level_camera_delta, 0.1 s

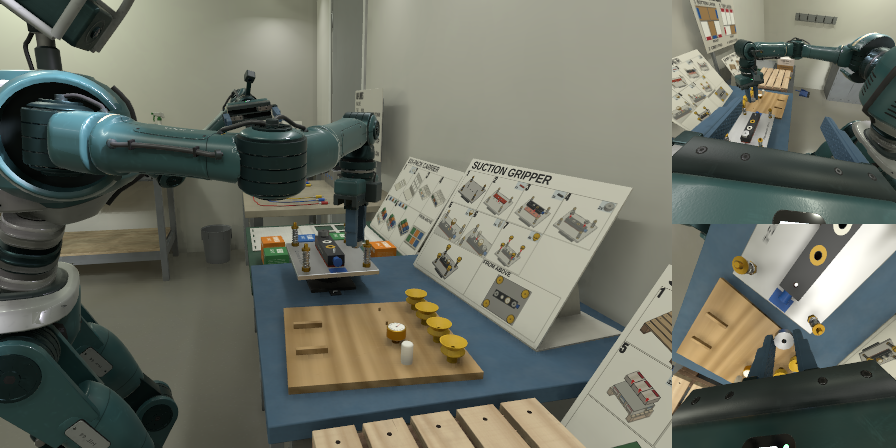R 40 249 832, -1 100 -1, 43 1 90, 26. L -200 36 1119, 30 22 -93, -95 14 -28, 110. Base. Camera 386, 0 26 97, 100 -1 0

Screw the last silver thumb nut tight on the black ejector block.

R487497517501443500492 B500500500
